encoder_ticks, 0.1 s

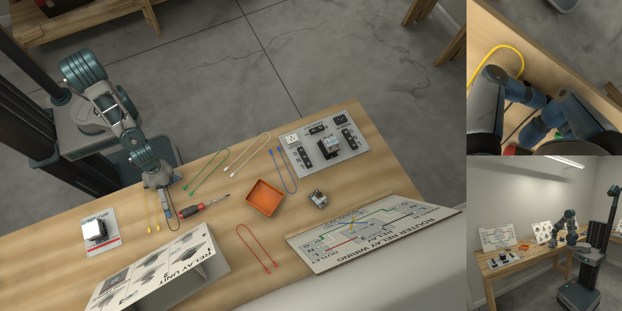R joints 37 39 5 146 3 22 -70, 240 -353 850, -2 -12 -99, 99 -12 0, 4, tips 0 -9 130, -24 0 99, 0 14 130, -129 0 133. Torso joints 573. Base. Camera 441 -802 1996, 7 38 -92, 93 -35 -7
2470,2489,2105,3712,2080,2300,1250,4,0,-9,130,-24,0,99,0,14,130,-129,0,133,573,0,0,2048

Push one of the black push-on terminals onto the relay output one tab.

2469,2488,2110,3711,2080,2297,1252,0,0,-6,131,-24,0,99,0,12,129,-131,0,131,573,0,0,2048
